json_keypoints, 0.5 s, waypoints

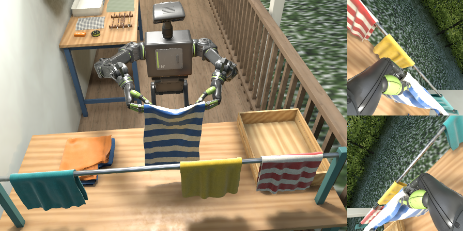R 732 -113 1278, 41 89 -21, 78 -46 -42, 0, tips 15 40 126, 21 53 126, 5 50 127, -13 47 122, -27 49 109. L 734 100 1272, 39 -90 -22, -78 -45 43, 0, tips 15 -40 125, 21 -52 126, 3 -49 126, -13 -47 122, -28 -49 109. Base. Camera 1754 -48 2119, -75 3 -66, 6 100 -3
{"right": {"points": [682.7, -219.1, 1302.8, 723.9, -108.0, 1281.8, 739.6, -117.2, 1273.5], "thumb": [15.2, 40.4, 125.8], "index": [21.4, 53.3, 126.3], "middle": [4.7, 49.5, 126.7], "ring": [-12.5, 46.7, 122.1], "little": [-27.4, 48.7, 109.5]}, "left": {"points": [687.6, 207.6, 1298.2, 726.5, 95.7, 1276.5, 742.2, 104.6, 1267.9], "thumb": [14.6, -40.0, 124.8], "index": [20.9, -52.2, 126.0], "middle": [3.5, -49.1, 126.5], "ring": [-12.6, -46.9, 121.5], "little": [-27.9, -49.3, 109.4]}, "base": [0.0, 0.0, 0.000]}

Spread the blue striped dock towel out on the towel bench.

{"right": {"points": [701.2, -219.4, 1281.7, 743.5, -108.5, 1261.2, 759.5, -118.0, 1253.0], "thumb": [20.6, 83.3, 102.4], "index": [18.5, 29.8, 115.1], "middle": [5.0, 35.8, 118.9], "little": [-28.0, 48.7, 109.3]}, "left": {"points": [704.6, 208.0, 1275.8, 744.8, 96.3, 1255.4, 760.6, 105.3, 1247.0], "thumb": [20.3, -80.0, 101.7], "index": [19.0, -29.1, 114.5], "middle": [4.9, -35.3, 118.8], "ring": [-12.6, -47.3, 121.5], "little": [-27.8, -49.3, 109.4]}}
